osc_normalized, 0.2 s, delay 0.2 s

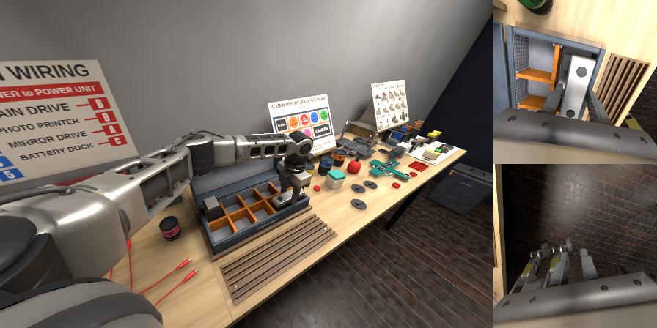R 330 -350 272, 0 0 -100, 0 -100 0, 22. L 557 138 81, 0 0 -100, -49 -87 0, 45. Base. Head 31 34. Camera 115 46 508, 70 43 -57, 52 -85 0

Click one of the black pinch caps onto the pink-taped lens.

[0.000, 0.000, 0.000, 0.000, 0.000, 0.000, 0.59, -0.075, -0.016, 0.192, 0.000, 0.000, 0.000, 0.19, 0.000, 0.000, 0.000, 0.000, 0.000]
